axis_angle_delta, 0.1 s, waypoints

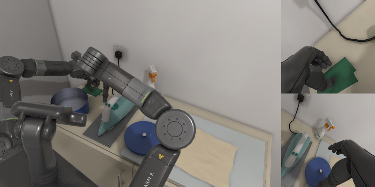R 429 82 298, 0 0 -100, 100 0 0, 96, tips 15 -12 123, 21 106 124, 4 106 125, -13 107 122, -28 104 102. L 617 430 5, 0 0 -100, -100 -10 0, 32, tips 15 -23 124, 21 -70 125, 4 -70 125, -13 -71 122, -28 -73 109. Camera -12 -327 836, 62 41 -68, 58 -81 4

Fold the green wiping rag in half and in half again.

right position: 0.0 0.0 0.0; rotation: 0.74 -0.67 -0.04 0.1
left position: -0.3 0.0 -0.1; rotation: -0.46 0.89 -0.02 0.1; gripper: 3.2; thumb: 0.0 0.0 0.0; index: 0.0 0.1 0.0; middle: 0.0 -0.1 0.0; ring: 0.0 0.0 0.0; little: 0.0 0.0 0.0
